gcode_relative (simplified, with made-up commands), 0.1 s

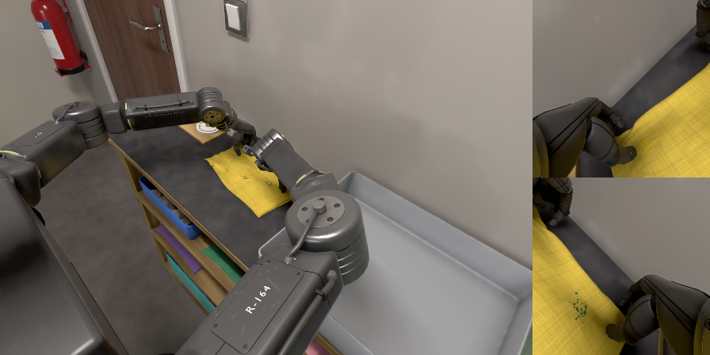R 619 79 817, -3 -1 -100, 100 7 -3, 19, tips 13 17 104, 13 61 106, 5 36 62, -8 34 56, -17 33 50. L 637 272 816, -3 0 -100, -100 5 3, 19, tips 13 -17 105, 13 -61 105, 5 -37 62, -8 -34 55, -18 -33 50. Base. Camera 154 -286 1402, 52 50 -69, 71 -71 1

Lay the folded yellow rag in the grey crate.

T1 G91 G1 X0.0 Y0.0 Z0.0 A0.0 B0.0 C0.0 S18.6
T1 M100 (thumb) -0.1 1.6 0.0
T1 M100 (index) 0.5 -2.1 0.4
T2 G91 G1 X0.0 Y0.0 Z0.0 A0.0 B0.0 C0.0 S18.9
T2 M100 (thumb) 0.0 -1.0 -0.2
